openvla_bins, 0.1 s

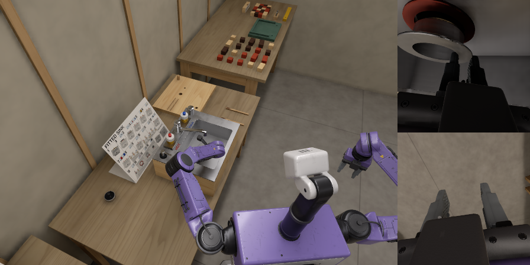R 661 175 1164, 0 66 75, -85 -40 34, 50. L 4 109 1502, -42 11 90, -77 48 -42, 17. Base. Camera 1323, 0 -65 -76

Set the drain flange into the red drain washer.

128 128 128 128 128 128 134 128 129 129 128 128 128 0 128 128 128
